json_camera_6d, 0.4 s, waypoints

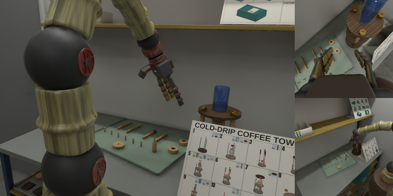R 115 2 975, 41 81 42, 37 28 -89, 78. Base. Camera 1397, 2 -96 -28
{"arm": {"position": [0.115, 0.002, 0.975], "rotation": [0.831, -0.525, 0.186, 0.373, 0.276, -0.886], "gripper": 0.078}, "base": [0.000, 0.000, 0.000]}

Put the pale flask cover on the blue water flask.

{"arm": {"position": [0.002, 0.069, 1.059], "rotation": [0.793, -0.514, 0.328, 0.508, 0.261, -0.821], "gripper": 0.078}, "base": [0.000, 0.000, 0.000]}
